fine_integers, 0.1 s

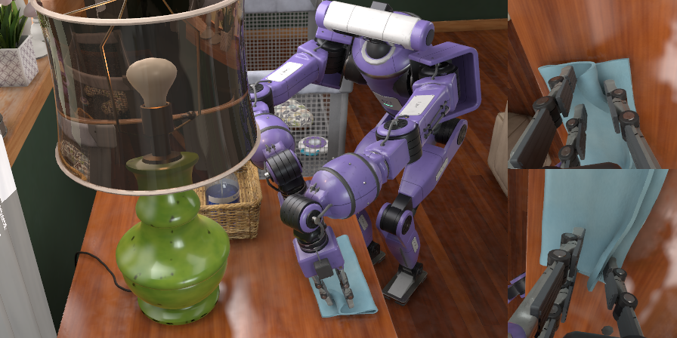R 672 153 669, -26 24 -94, 69 -64 -35, 30. L 797 296 674, -25 23 -94, 69 -64 -34, 30. Camera 1663 843 1652, -63 -57 -54, -66 75 -2
67163,15278,66942,-25712,-11240,2105,3017,79665,29641,67390,-25800,-11327,1988,2997

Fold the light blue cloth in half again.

67512,14973,68342,-25713,-11238,2103,3020,79991,29267,68640,-25804,-11327,1986,3000
